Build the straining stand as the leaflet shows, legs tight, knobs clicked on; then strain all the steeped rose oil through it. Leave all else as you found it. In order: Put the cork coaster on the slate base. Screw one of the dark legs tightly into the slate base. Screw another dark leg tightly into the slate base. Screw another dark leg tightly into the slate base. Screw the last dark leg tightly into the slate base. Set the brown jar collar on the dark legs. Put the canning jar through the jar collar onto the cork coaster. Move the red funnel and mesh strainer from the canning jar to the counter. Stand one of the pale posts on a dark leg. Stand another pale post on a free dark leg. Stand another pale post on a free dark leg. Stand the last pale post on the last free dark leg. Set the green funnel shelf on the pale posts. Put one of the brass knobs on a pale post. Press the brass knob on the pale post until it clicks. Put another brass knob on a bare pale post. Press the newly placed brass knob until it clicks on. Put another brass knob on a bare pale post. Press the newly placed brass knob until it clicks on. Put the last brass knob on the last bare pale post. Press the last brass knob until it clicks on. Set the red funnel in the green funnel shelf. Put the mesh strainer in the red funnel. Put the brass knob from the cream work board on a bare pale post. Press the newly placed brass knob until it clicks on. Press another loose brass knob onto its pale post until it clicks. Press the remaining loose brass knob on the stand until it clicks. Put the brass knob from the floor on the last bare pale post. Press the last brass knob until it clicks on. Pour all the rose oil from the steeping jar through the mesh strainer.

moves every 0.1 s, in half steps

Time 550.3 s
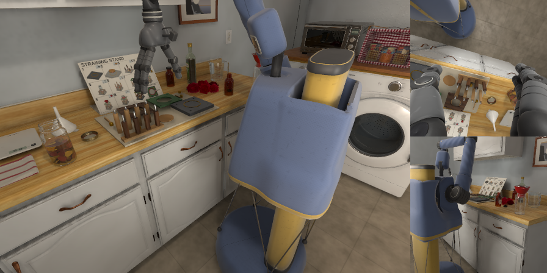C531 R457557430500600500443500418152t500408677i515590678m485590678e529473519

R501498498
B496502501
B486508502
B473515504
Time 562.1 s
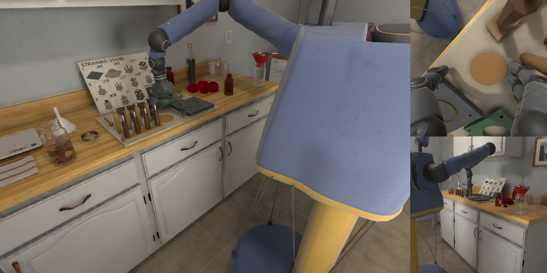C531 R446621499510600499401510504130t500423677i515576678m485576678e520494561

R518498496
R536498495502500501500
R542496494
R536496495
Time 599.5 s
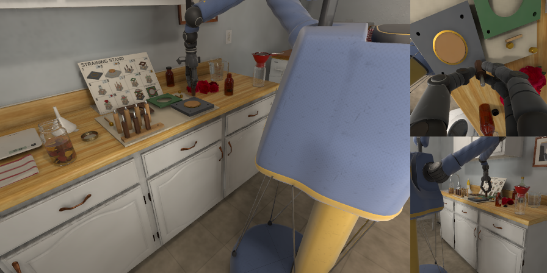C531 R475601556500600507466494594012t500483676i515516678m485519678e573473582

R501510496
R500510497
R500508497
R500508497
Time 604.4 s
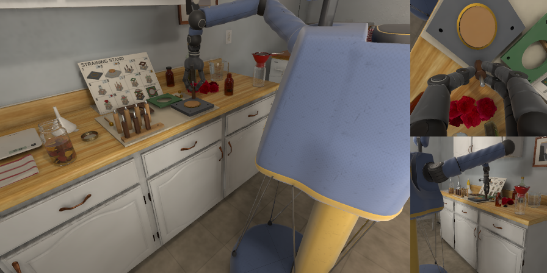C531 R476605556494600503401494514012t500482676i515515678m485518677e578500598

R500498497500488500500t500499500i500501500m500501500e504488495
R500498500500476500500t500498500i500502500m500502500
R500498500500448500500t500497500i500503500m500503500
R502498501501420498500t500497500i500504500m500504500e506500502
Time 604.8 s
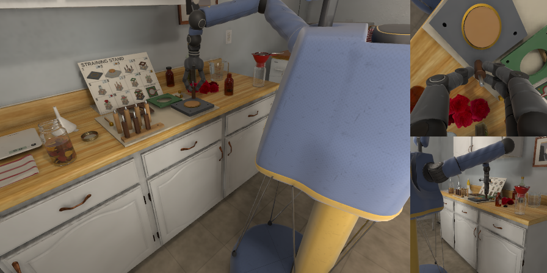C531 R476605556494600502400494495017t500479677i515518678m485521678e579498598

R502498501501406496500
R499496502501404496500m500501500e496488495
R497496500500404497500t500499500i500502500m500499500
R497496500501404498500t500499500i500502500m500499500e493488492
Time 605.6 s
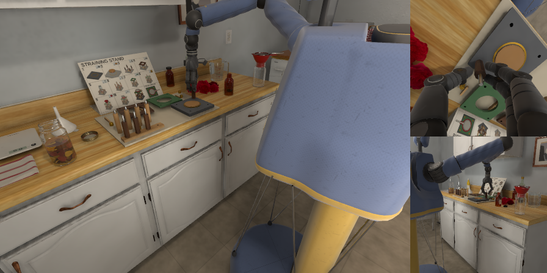C531 R475605558499600499487499401024t500476677i515522678m485523678e576491594

R498496496503400500500
R498496496503400500500
R500498497503400500500e493484490
R498498496502400501500
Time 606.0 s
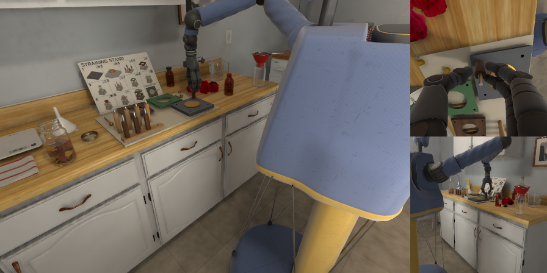C531 R475605558500600500556500417025t500476677i515523678m485523678e575487591

R498496493502400501500e497480488
R499498494500400500500
R499496494500400500500e497482488
R501496496500400500500
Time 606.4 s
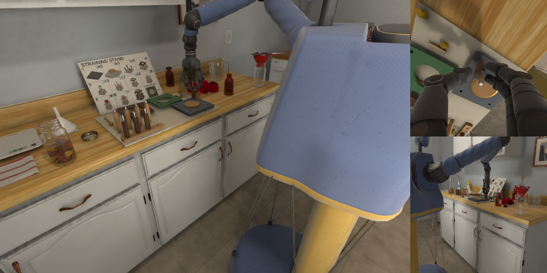C531 R474605557500600500597500475025t500476677i515523678m485523678e574482588

R501496496500400500500e498480489
R502498494500400500500
R502496494502400501500
R502496494502398501500e500482487
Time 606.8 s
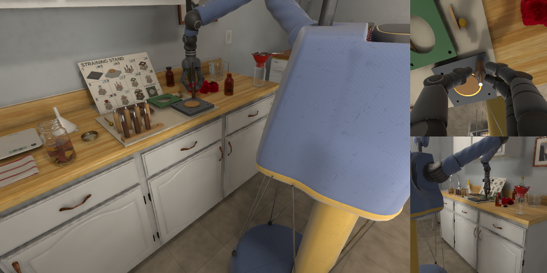C531 R475605557500600500589500545025t500476677i515523678m485523678e573478585

R502496497500398500500
R501498496500400500500e496480485
R502498497500400500500
R504498495500418500500
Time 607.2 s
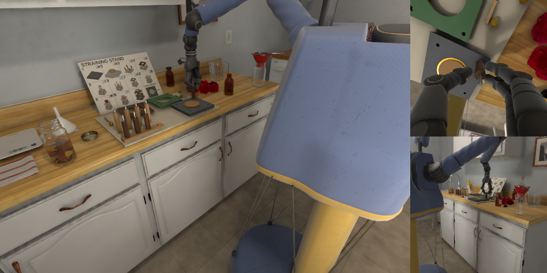C531 R475605556500600501536499593025t500476677i515523678m485523678e573473582

R502496497500456500500
hold
hold
hold
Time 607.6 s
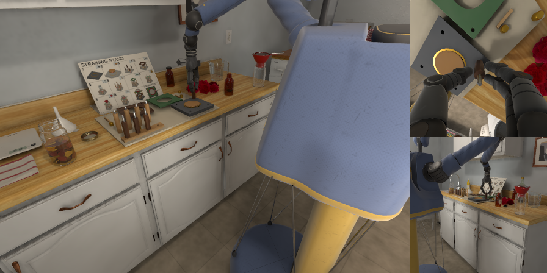C531 R475605556500600500518500598025t500476677i515523678m485523678e573472581

Rt500506500i500495500m500496500
R501498496500502500500e500516513
R500498497500504500500m500496500e500518513
R501498498500504500500t500501500i500495500m500496500
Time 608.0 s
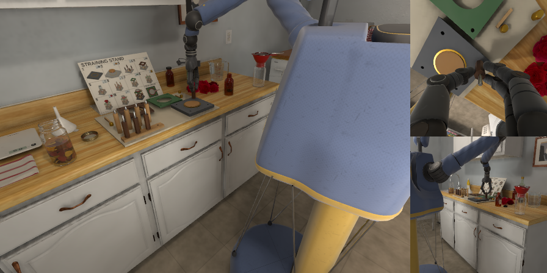C531 R475605556500600500519500598017t500480677i515518678m485519678e573474582

R501498498500504500500i500495500m500501500
R500498497500508500500i500495500
R500498497500516500500t500513495i500493497m500492497
R501498496500528500500t500522490i500487494m500484494
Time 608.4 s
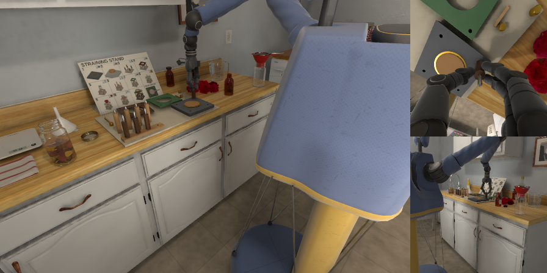C531 R475605556500600500528500596014t500481677i515515678m485519678e573474583

R500496497500556500500t500520491i500488494m500485495
R501496498500586500500t500522490i500487494m500484494e499522514
R501496498500600500500t500524489i500485493m500482493
R501496498500604500500t500527487i500483492m500480492
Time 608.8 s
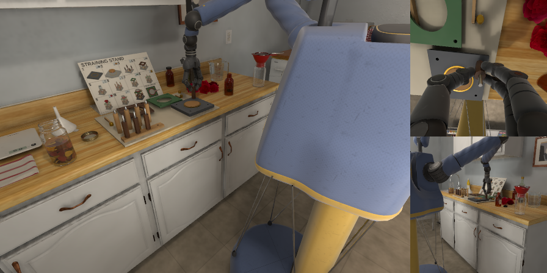C531 R474605557500600500577500563011t500482676i515514677m485518677e574478585

R501496498500604500500t500529485i500480491m500477491e499526514
R501494498500602500500
R501494498500598500500i500481491
R501494498500598500500e499522514
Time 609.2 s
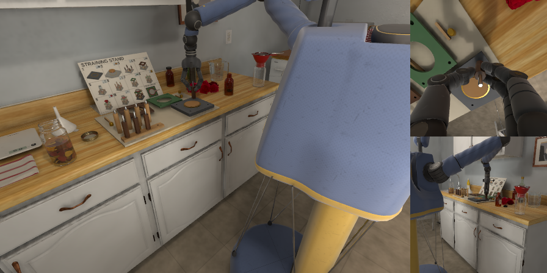C531 R475605557500600500600500496011t500482676i515514677m485518677e574483588

R501494498500600500500
R500494497500600500500
R500494497500600500500e499522512
R501494496500600500500
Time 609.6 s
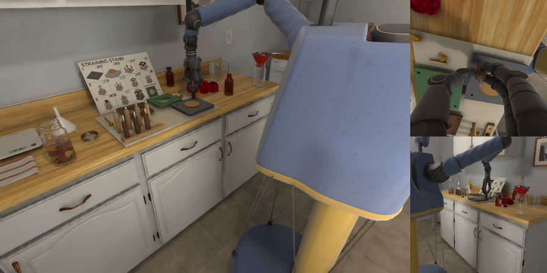C531 R475605558500600500572500431011t500483676i515514677m485518678e575487591

R501494496501600498500
R501494496500600500500e500520510
R501494496502600501500
R501494496502600501500
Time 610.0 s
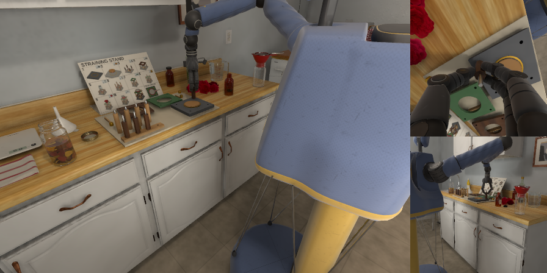C531 R475605558500600501508501400011t500483676i515514677m485518678e575490593

R500494497500598500500e500520510
R500494497500600500500
R499494494500600500500e500516507
R500494497500600500500
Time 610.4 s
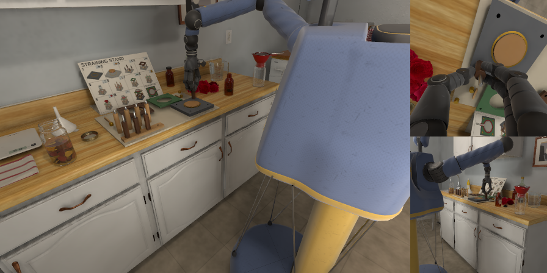C531 R476606557500600500441500419011t500483676i515514677m485518678e575494595

R500494497500600500500
R500494497500600500500e500516507
R500494497500600500500
R500494497500600500500
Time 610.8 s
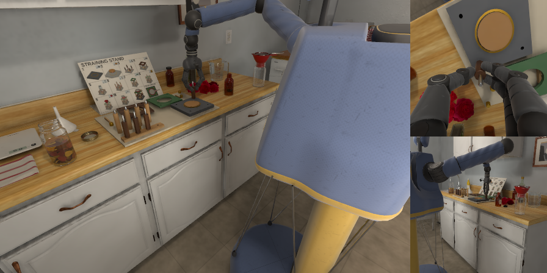C531 R476606557500600500402500478011t500483676i515514677m485518678e575497596

R500494497500596500500e498516506
R498494499501564498500
hold
R500494500500504500500
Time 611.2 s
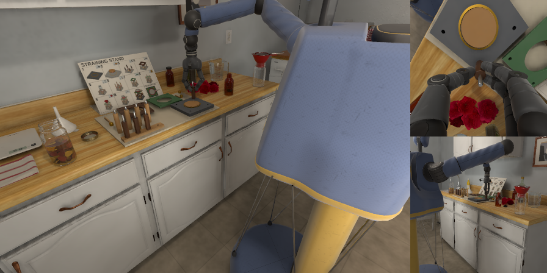C531 R476606556500600500401500515011t500483676i515514677m485518678e574499597

hold
R501498498500500500500
hold
Rm500477490
hold
R500498497500500500500
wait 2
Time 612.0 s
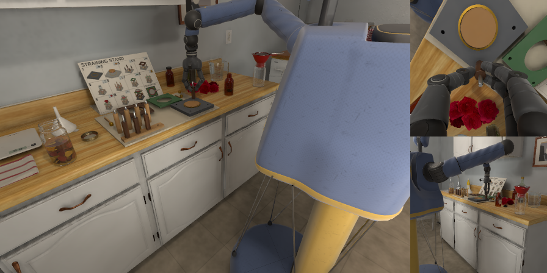C531 R476606556500600500401500516011t500483676i515514677m485518677e575499597

hold
hold
R501496498500498500500t500515494i500490496m500488495e501494498
R502494501500496500500t500501500i500499500m500499500e504486495
R502494501500488500500t500498500i500501500m500501500e504488495
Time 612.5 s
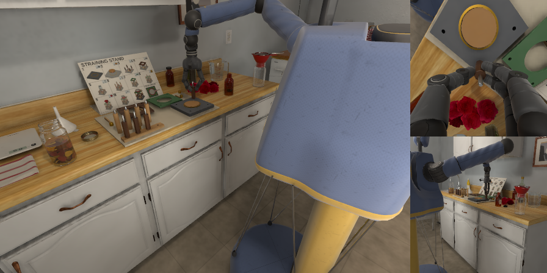C531 R476605556500600500401500514013t500481677i515515677m485519678e575497596

R502494501500476500500t500497500i500503500m500502500
R500496503500448500500t500497499i500504499m500503499
R499496502502420501500t500497499m500503499e501490496
R500496500502404501500m500502500
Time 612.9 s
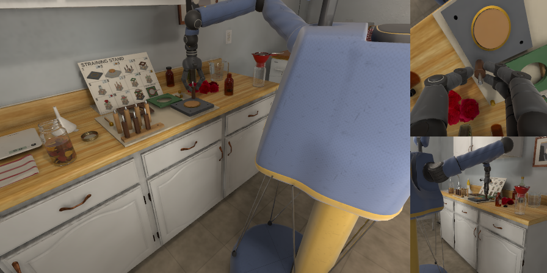C531 R476605557500600500404500471021t500478676i515520677m485522677e575495596

R500496497500400500500t500499500i500501500e499488494
R500496497500398500500
R498496499500400500500i500499500e498486493
R500498497500400500500
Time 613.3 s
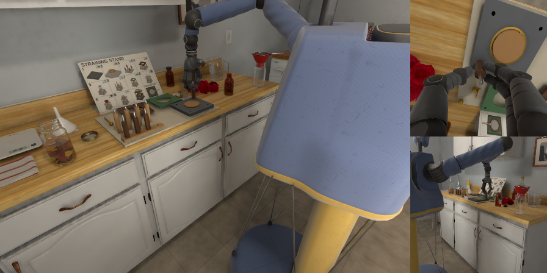C531 R475605558500600500447500415022t500477676i515520677m485523678e575492594

R498496496500400500500i500501500e497484490
R500498497502400501500
R500496497502400501500t500499500i500502500e497484490
R500496497500400500500i500502501
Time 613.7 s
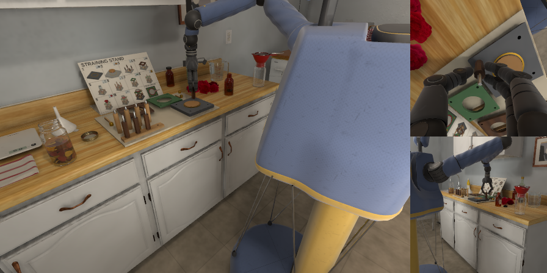C531 R475605557500600500517500401023t500477676i515521677m485522678e575488592

R500496497500400500500t500499501e497484490
R498498496500400500500
R498496496502400501500i500501500m500501500
R499498494502400501500e496484489
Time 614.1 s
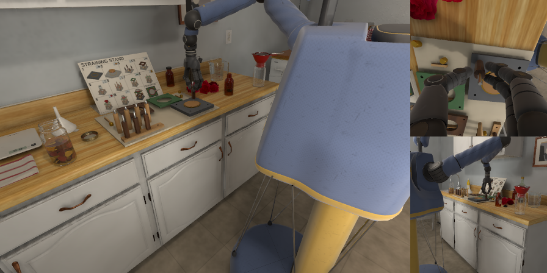C531 R475605557500600500578500437024t500476677i515523678m485523678e574485590

R499498494500400500500
R499496494500402500500e495482486
R501496496500402500500
R501496496502400501500e497482488
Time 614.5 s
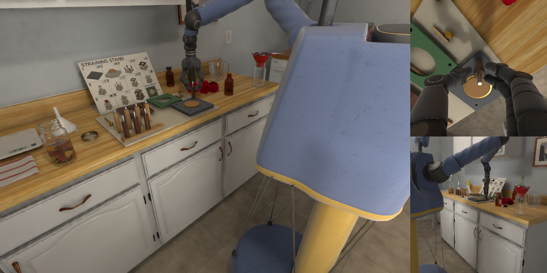C531 R475605557500600500600500504025t500476677i515523678m485523678e574480587

R501496496500400500500
R501496496500400500500e497480488
R502498494500400500500
R502498494500400500500e498482486
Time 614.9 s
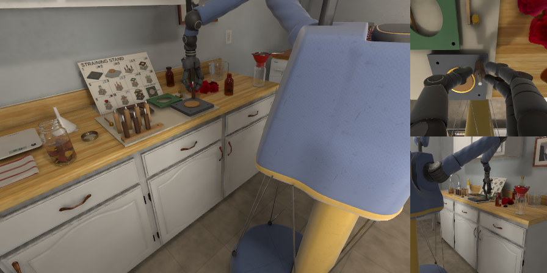C531 R475605556500600500572500569025t500476677i515523678m485523678e573475584

R504498495500400500500
R502496497500402500500e498480486
R502496497500430500500
R501496496500468500500
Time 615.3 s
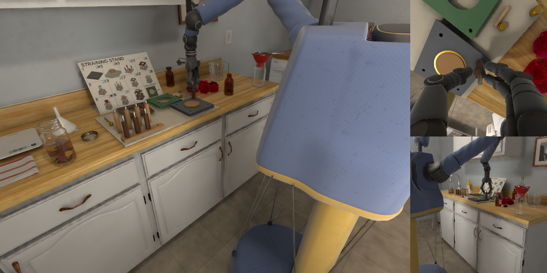C531 R475605556500600500522500598025t500476677i515523678m485523678e573471580

hold
hold
Rt500506499i500496500m500496500e503512510
R500498497500502500500
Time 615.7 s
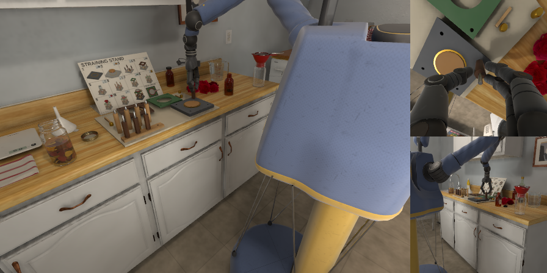C531 R475605556500600500521500598021t500478677i515522678m485522678e573471580

R501498498500504500500t500505500e502518514
R500496497502504501500t500499500i500496500m500496500
R500496497502506501500t500499500i500496500m500496500
R501496498500508500500i500495500
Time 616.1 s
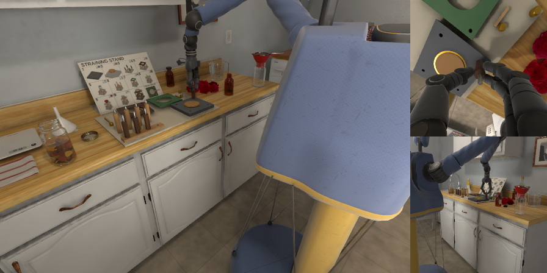C531 R475605556500600501525499597017t500479677i515518678m485518678e573473582

R501498498500514500500t500506498i500497499m500497499
R500498497500526500500t500518493i500489495m500489495
R500498497500558500500t500523490i500485493m500485494
R500496497500586500500e501522516
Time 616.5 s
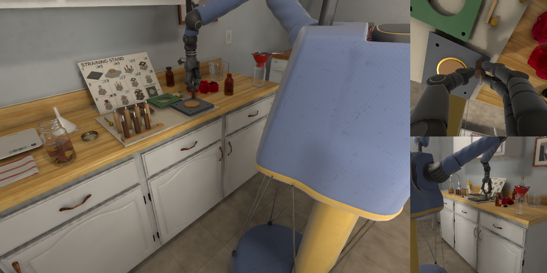C531 R475605556500600500553500585012t500482676i515516677m485516677e573475583

R498496499500600500500t500522490i500484493m500485494
R498496499500602500500t500525488i500482492m500483493
R500496500500600500500t500528486i500480491m500481492e502524517
R500496500500598500500i500479490m500480491
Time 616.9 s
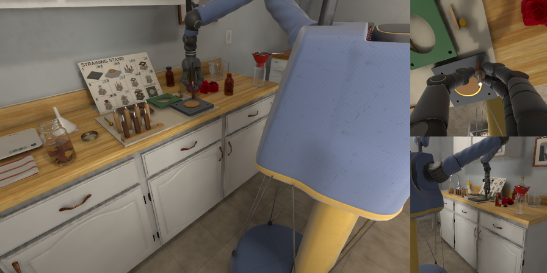C531 R474605557500600500596500529011t500482676i515516677m485516677e574480587

R501496498500600500500i500479491
R503496500500600500500t500528486e502524514
R503496500500600500500
R503494500501600498500
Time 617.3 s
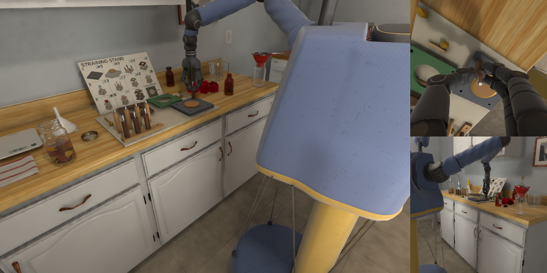C531 R474605557500600500591500459011t500482676i515516677m485516677e574484589

R503494500500600500500e500522513
R503496500500600500500
R504494498500600500500e502520511
R504494498501600498500
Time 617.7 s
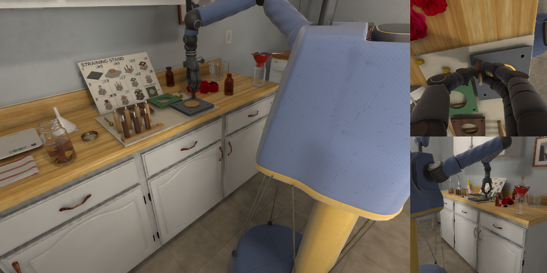C531 R475605558500600500541500409011t500482676i515516677m485516677e575488592

R504496498501600498500e500520510
R504494498500600500500
R504494495500598500500e504520511
R504494495500600500500
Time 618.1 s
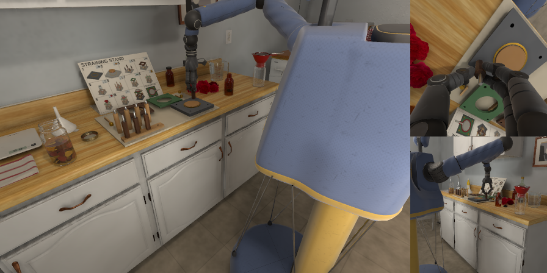C531 R475605558500600500471500404011t500482676i515516677m485516677e575492594

R504494495500600500500e500516507
R504494495500600500500
R502494494501598498500
R501494496501598498500e497516508
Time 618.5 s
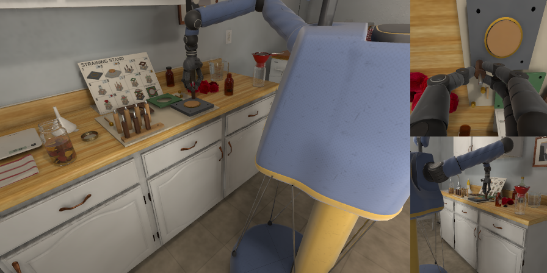C531 R476606557500600500415500447011t500482676i515516677m485516677e575496596

R501494496500600500500
R501494496502600501500e502514507
R501494496500598500500
R501494496500568500500
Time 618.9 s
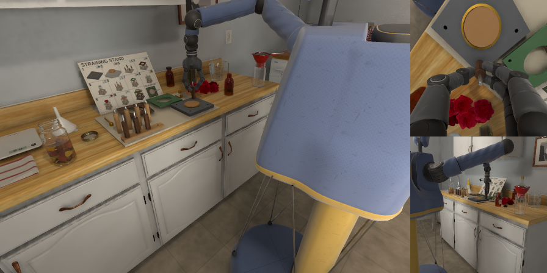C531 R476606557500600500401500514011t500482676i515516677m485516677e575498597

R500494497500530500500
hold
hold
R500494497500498500500t500524488i500481492m500483493e499488494
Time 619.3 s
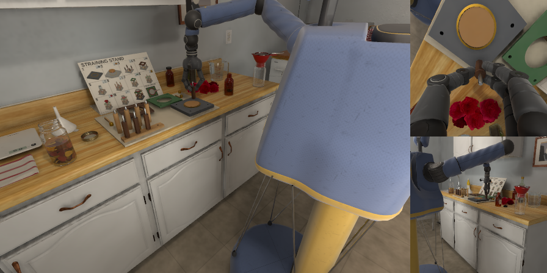C531 R476606557500600500402500520011t500482676i515516677m485516677e575499597

R500494497500494500500t500510496i500492497m500493497e499482492
R500494497500488500500t500499500i500501500m500501500e499488494
R501494498500476500500t500498500i500502500m500502500
R501494498500448500500t500497500i500503500m500503500
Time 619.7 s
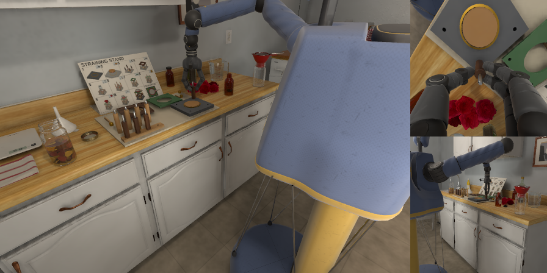C531 R476605557500600500400500507016t500480676i515519678m485518677e575496596

R500496500502418501500t500497500i500503500m500503500e499490494
R500498500502404501500
R501498498500400500500e499484492
R500496497500400500500i500501500m500501500
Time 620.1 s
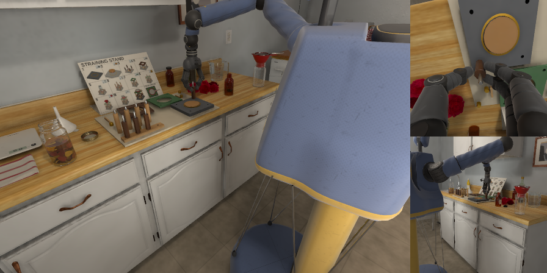C531 R476605557500600500418500443021t500477676i515521678m485520677e575493595

R498496499500400500500t500499500i500502500m500502500
R500498497500400500500m500502501e496488492
R500498497500402500500t500499500
R500496497502402501500t500499500e497482490
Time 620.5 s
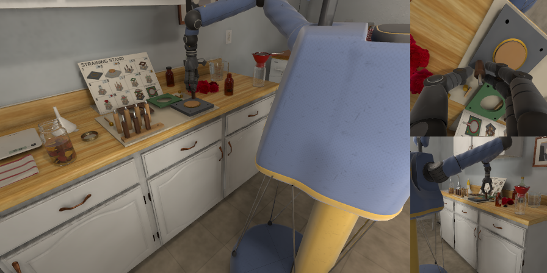C531 R475605557500600500476500403024t500476676i515522678m485523678e575490593

R497496498502402501500
R500496497502400501500
R500498497500400500500e497486490
R498496496500400500500
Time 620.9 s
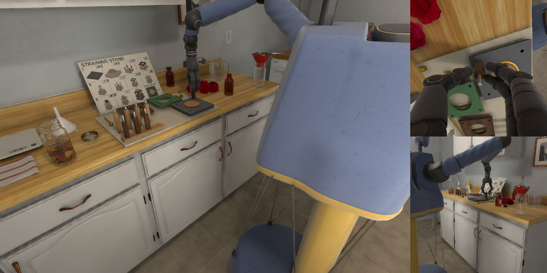C531 R475605558500600500546500411024t500476676i515523678m485523678e575486591

R498496496500400500500
R499498494500400500500e496484489
R501498496502400501500
R499496494502398501500e496478485
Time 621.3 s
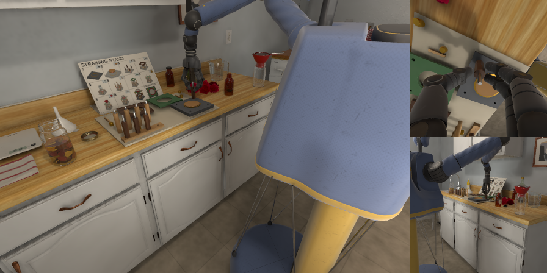C531 R475605557500600500593500464024t500476676i515523678m485523678e574482588

R501496496500396500500
R501496496500396500500
R501496496500396500500e497482488
R501498496500396500500
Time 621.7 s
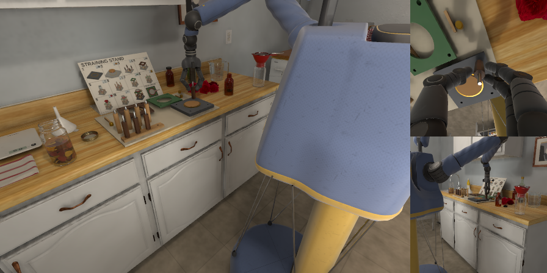C531 R475605557500600500593500537024t500476676i515523678m485523678e573477585

R502496494500398500500e496478485
R502496494502398501500
R502496494502396501500e498478483
R502498497500396500500
